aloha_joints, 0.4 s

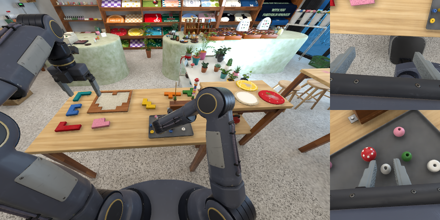R joints -27 53 7 105 -96 57 -49, 531 -43 38, 64 -30 -71, -42 -91 0, 32. L joints -7 12 -8 61 -19 105 -7, 433 342 377, 0 0 -100, 0 -100 0, 110. Torso joints 456. Camera 53 1 670, 69 -1 -73, -1 -100 0
[-0.114, 0.215, -0.140, 1.069, -0.332, 1.836, -0.114, 1.00, -0.468, 0.929, 0.124, 1.836, -1.669, 0.986, -0.856, 0.29, 0.456]

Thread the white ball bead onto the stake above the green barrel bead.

[-0.114, 0.215, -0.140, 1.070, -0.332, 1.836, -0.114, 1.00, -0.465, 0.967, 0.110, 1.834, -1.703, 0.977, -0.812, 0.14, 0.456]
